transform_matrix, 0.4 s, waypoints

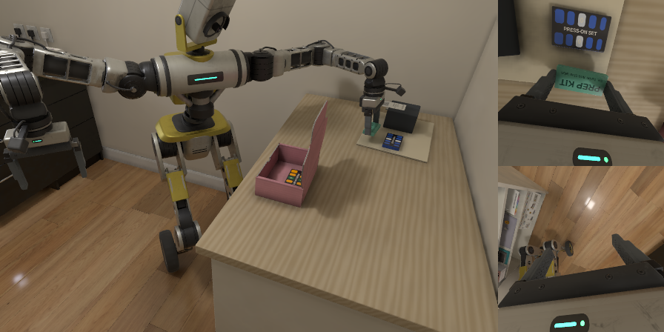R 376 -444 153, 0 0 -100, 0 -100 0, 110. L 298 566 58, 14 9 -99, 53 -85 0, 87. Base. Camera 1097 -290 600, -75 34 -56, 40 92 2
right matrix: 1.000 0.000 0.000 0.376 0.000 -1.000 0.000 -0.444 0.000 0.000 -1.000 0.153; gripper: 0.110
left matrix: 0.835 0.532 0.145 0.298 0.524 -0.847 0.092 0.566 0.171 -0.001 -0.985 0.058; gripper: 0.087
base: 0.000 0.000 0.000

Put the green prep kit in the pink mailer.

right matrix: 1.000 0.000 0.000 0.376 0.000 -1.000 0.000 -0.445 0.000 0.000 -1.000 0.153
left matrix: 0.814 0.562 0.146 0.286 0.553 -0.827 0.099 0.509 0.176 0.000 -0.984 0.108; gripper: 0.077
